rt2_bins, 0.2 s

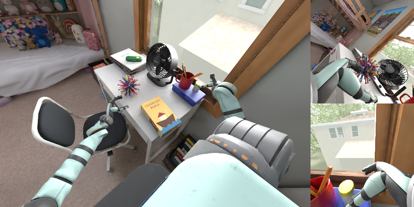R 281 -657 904, 73 -16 -66, -22 -98 0, 81, tips 13 -10 103, 18 89 104, 3 90 105. L 509 -208 836, -11 -99 5, -99 11 5, 70, tips 13 2 104, 18 -81 105, 3 -81 105. Camera 131 -56 1337, 41 -46 -79, -65 -76 10

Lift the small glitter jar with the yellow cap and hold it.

0 128 127 127 129 127 125 0 128 128 128 128 128 128 128 128 128 128 127 126 126 127 127 34 128 128 128 128 128 128 128 128 128
